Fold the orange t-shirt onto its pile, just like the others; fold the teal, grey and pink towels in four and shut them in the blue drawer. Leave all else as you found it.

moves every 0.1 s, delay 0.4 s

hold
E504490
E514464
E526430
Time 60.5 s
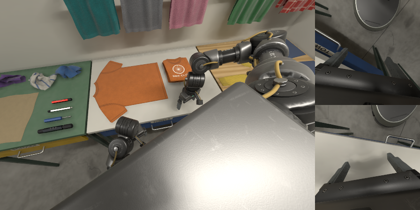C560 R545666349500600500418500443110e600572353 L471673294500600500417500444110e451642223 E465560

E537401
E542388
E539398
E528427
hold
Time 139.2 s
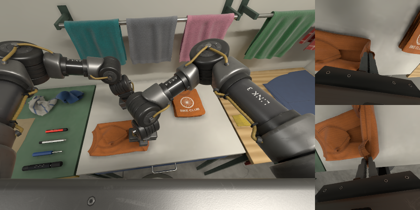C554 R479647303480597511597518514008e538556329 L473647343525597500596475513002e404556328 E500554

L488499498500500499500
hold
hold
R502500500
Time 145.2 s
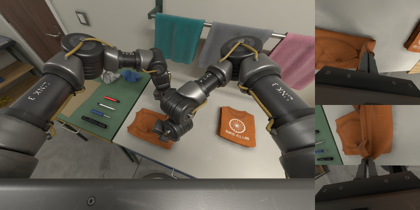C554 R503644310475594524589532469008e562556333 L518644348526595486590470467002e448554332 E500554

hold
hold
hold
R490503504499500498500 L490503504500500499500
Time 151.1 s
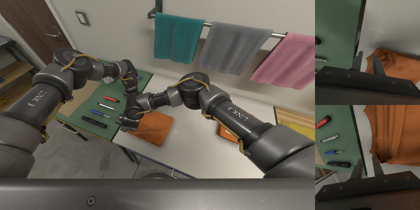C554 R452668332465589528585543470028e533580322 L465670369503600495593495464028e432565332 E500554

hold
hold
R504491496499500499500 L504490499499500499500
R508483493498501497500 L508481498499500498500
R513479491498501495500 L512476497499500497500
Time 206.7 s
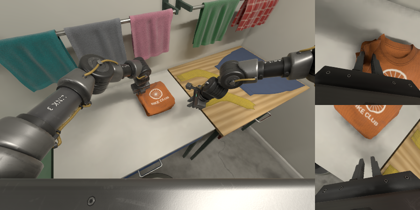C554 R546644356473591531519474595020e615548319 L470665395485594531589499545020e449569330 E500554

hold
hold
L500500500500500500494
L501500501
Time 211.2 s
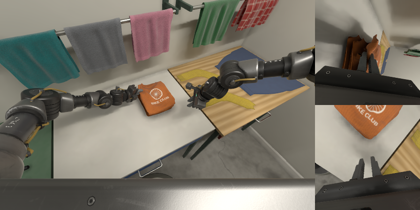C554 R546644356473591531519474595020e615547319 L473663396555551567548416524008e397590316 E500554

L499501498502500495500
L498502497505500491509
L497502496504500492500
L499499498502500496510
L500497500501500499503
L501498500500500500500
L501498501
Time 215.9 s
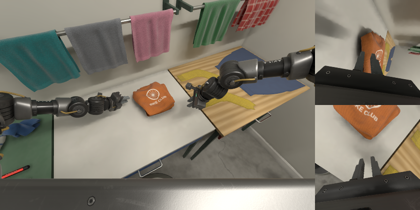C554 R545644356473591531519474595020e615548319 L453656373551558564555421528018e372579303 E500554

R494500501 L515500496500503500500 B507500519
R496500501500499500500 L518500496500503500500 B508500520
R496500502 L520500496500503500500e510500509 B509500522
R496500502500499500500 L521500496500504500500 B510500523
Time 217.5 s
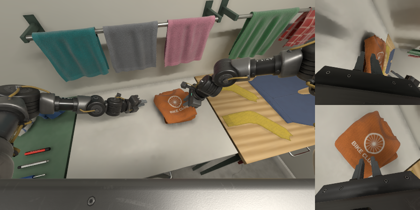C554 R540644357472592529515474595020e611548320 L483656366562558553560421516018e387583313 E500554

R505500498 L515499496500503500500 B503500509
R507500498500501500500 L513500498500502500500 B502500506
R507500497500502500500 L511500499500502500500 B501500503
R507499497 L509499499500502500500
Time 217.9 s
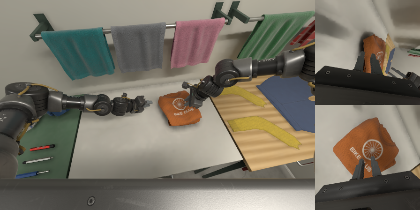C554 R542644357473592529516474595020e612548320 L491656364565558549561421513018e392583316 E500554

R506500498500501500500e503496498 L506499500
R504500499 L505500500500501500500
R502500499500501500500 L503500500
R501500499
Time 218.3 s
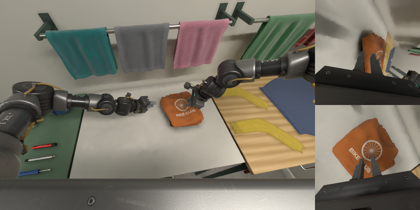C554 R544644356473592530518475595020e613548320 L496656363566558547561422511018e395584318 E500554

hold
hold
hold
R504501506498506503503
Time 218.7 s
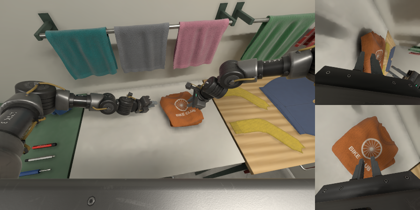C554 R546644356473592530519474595020e614547319 L497656363567558546561422510018e397584318 E500554

R509503512495512507500
R512504515494515509500
R512504516494515509500
R512504516494515509500
R511504515494515509504
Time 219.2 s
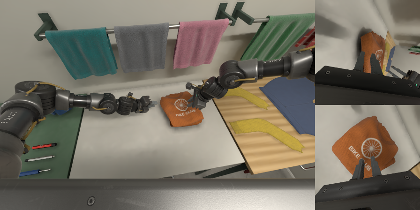C554 R546644356473592530522475594020e615547319 L497656363567558546561422510018e397584318 E500554

R511503515494515509500
R512504516494516509500
R512504516494516509500
R512504516494515509504
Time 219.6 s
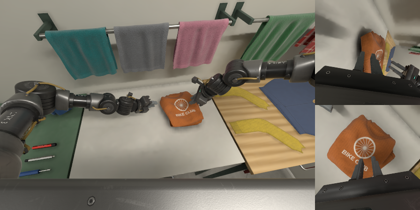C554 R551646363468590528543488589023e619551316 L497656363567558546561422510018e396584318 E500554

R512504515494515509500
R511503516494515509500
R511504515494515509500
R511503516495515509504
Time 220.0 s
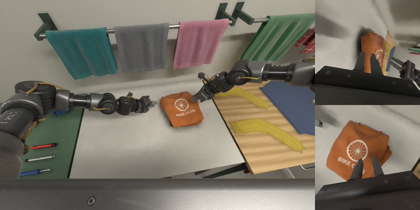C554 R555648369463588528562501578027e622555314 L497656363567558546561422510018e397584318 E500554

R512504516494516508500
R512503517494516508500
R512504516494515509500
R512504516495515509504
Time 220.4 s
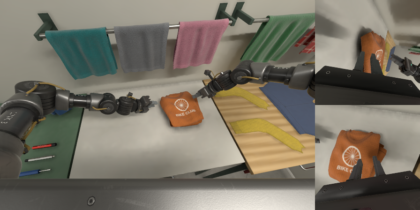C554 R559649374459586529574514565031e624559312 L497656363567558546561422510018e396584318 E500554

R512504516494515509500
R511503515494515508500
R507502510496510505500
hold
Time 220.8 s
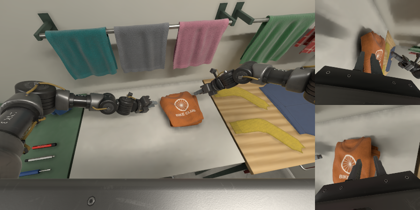C554 R565651381454583531585530544035e624563311 L497656363567558546561422510018e396584318 E500554

hold
hold
R495507511500502505500
R490515522500504511500
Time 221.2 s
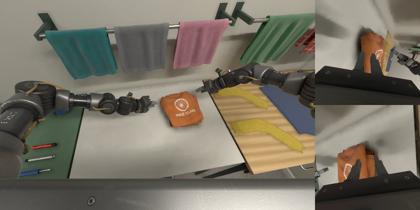C554 R569652387452581534587541526039e624567311 L497656363567558546561422510018e396584318 E500554

R486520527499505514500
R486519525499505513497
R485518521499505513500
R485517515500506513500
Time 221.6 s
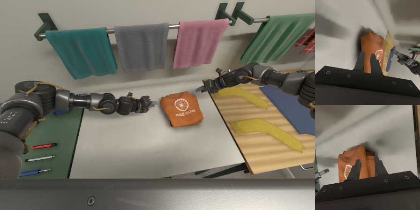C554 R568653389450580534587544524039e623568312 L497656363567558547561422510018e397584319 E500554

R485516510500506514500
R486517505499505513500
R485518502500503508500
R484518499500502503500
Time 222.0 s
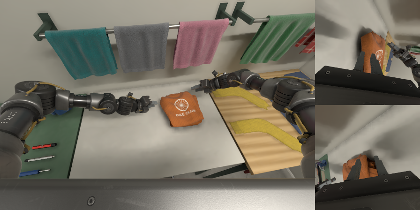C554 R563660398439570537579559518036e612580315 L497656363567558546561422510018e396584318 E500554

R483511498
R483504496
R482499497
R484500496
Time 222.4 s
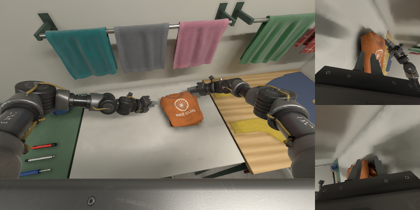C554 R557667401431560540569572512036e603591316 L497656363567558546561422510018e396584318 E500554

R488500497
R495500499
hold
hold
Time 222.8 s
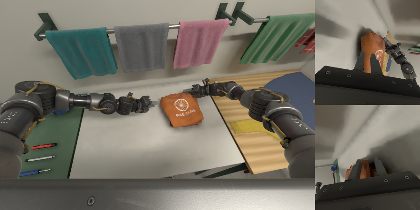C554 R551670400431559541569572512036e601593315 L497656363567558546561422510018e397584318 E500554

hold
hold
hold
R501500500
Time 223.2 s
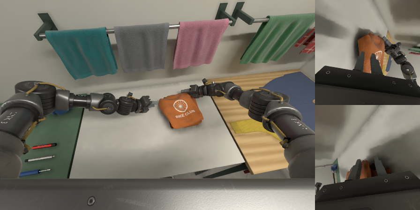C554 R547670399431560541569572512036e600593315 L497656363567558546561422510018e397584318 E500554

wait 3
R499498499500500500488
R497495498500500500476
R497494498
R497495498500500500468
R498497499
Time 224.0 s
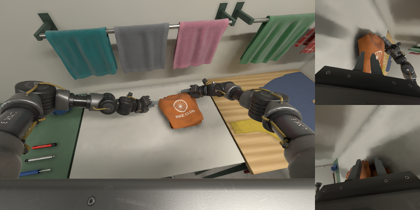C554 R548670399431559541569572512036e600593315 L497656363567558546561422510018e396584318 E500554

R499498499
R500500499
hold
hold
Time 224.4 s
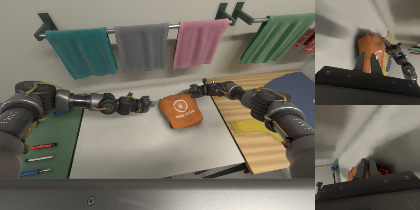C554 R547668399431559541569572512005e602592315 L497656363567558546561422510018e396584318 E500554

hold
hold
R503493499
R506486499
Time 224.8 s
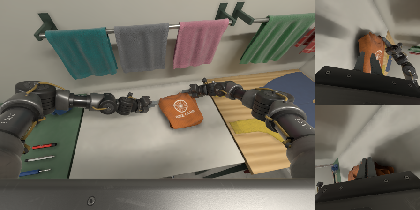C554 R546668399431559541569572512004e603592315 L497656363567558546561422510018e397584318 E500554

R508484499
R508488498
R509494499500501501500
R509497500500503500500
R510500499500504500500
R510500499500505500500
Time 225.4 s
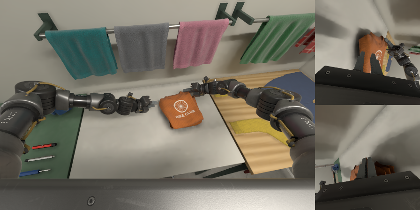C554 R548664398431560541569571512004e607589314 L497656363567558546561422510018e396584318 E500554

R511501499500505500500
R511501499500504500500
R511502499500504500500
R511503499500504500500
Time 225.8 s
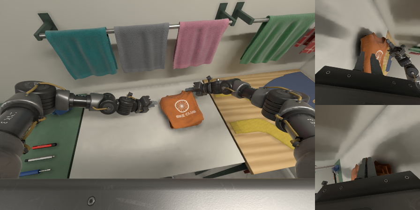C554 R551663398432560543569572510004e610589313 L497656363567558546561422510018e397584318 E500554

hold
R503500500
hold
hold
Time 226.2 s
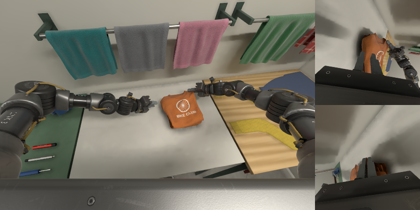C554 R556663398435560547570572505004e614589310 L497656363567558546561422510018e396584318 E500554

hold
hold
hold
R497500500 L498500499 B500500499
R496500500 L497500498 B501500496
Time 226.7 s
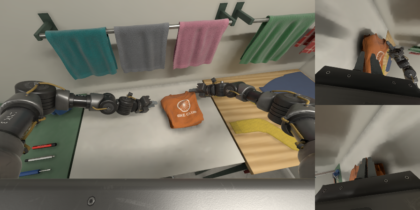C554 R558664398436560549570572504004e615590309 L497656363567558546561422510018e397584318 E500554

R495500499 L496500497500499500500 B502500492
R495500498500499500500 L496500497 B503500488
R493500498 L494500496500498500500 B504500486
R489500499500498500500e495497505 L491500496500498500500 B505500484
R484500499500497500500 L487500494500497500500 B506500481
R481500500500497500500 L485500493500497500500 B506500479
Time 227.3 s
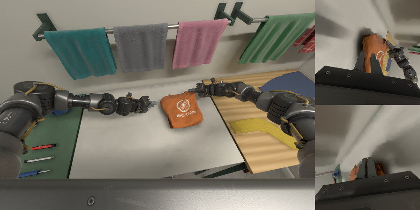C554 R557663398436560549570572504004e615590310 L497656363567558547561421511018e396584318 E500554

R479500499500497500500 L483501492500497500500 B506500477
R476500499500496500500 L481500492500496500500 B506500477
R474500499500496500500 L480500491500496500500 B506500476
R472500499500496500500 L478500490500495500500 B507500476
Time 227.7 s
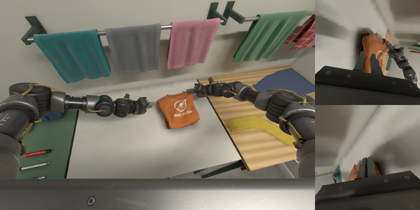C554 R552664397435559547570572506004e613589311 L493656361565558549561421512018e392584316 E500554

R471499500500496500500 L477500490500496500500 B507500475
R471499500500495500500 L477500490500495500500e483498488 B507500477
R471500499500495500500 L478500490500495500500 B506500478
R472500498500495500500 L479500490500495500500 B506500480
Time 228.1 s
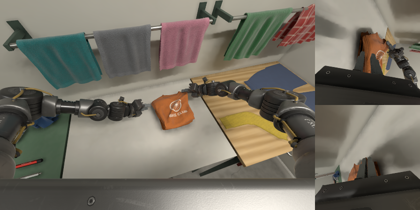C554 R543664397432559544569572510004e608590314 L486656358563558552560422515018e386585312 E500554

R472499498500496500500 L480500491500496500500 B505500481
R475499499500496500500 L481500491500496500500 B504500483
R477500499500496500500 L483500492500496500500 B503500486
R479500499500496500500 L485500493500497500500 B503500490
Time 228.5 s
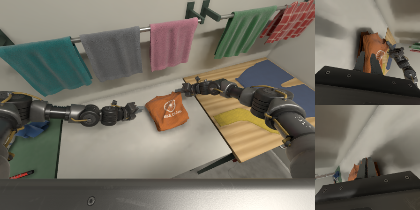C554 R532664397430559539568572514004e601590317 L477656354559558556559422519018e379585307 E500554

R482500499 L487499495500497500500 B503500493
R485500500499498500500 L489500496 B502500496
R489500500 L491500497500498500500
R491499501500498500500 L494500497
